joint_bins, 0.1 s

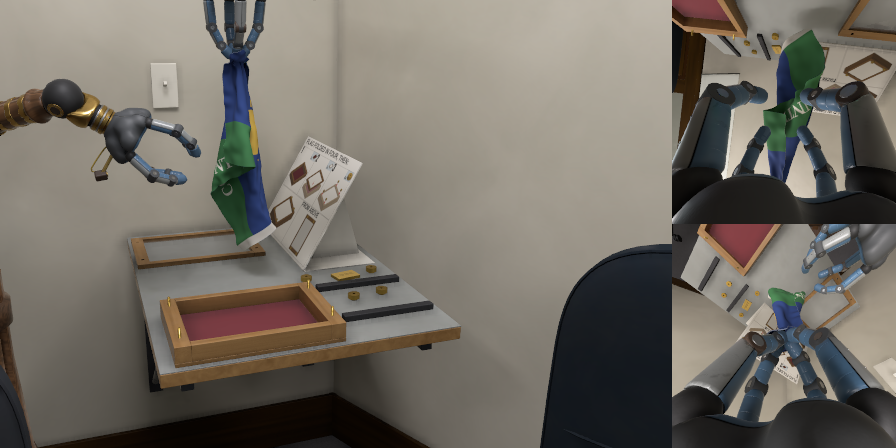R joints 77 100 -79 129 105 -92 17, 502 -354 529, 0 0 -100, 80 60 0, 0, tips 0 -5 179, 13 4 180, 3 12 177, -12 1 180. L joints 36 41 -112 128 4 -57 4, 439 -249 284, 41 -75 -52, 31 65 -69, 70, tips 0 45 179, 45 0 179, 0 -45 179, -44 0 179. Torso joints 505. Base. Camera -886 -980 587, 92 26 -29, 28 -96 1

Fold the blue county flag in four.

128 128 128 128 128 128 128 0 128 128 128 128 128 128 128 128 128 128 128 128 131 126 125 125 116 142 127 91 128 128 128 128 128 128 128 128 128 128 128 128 128 128 128 128
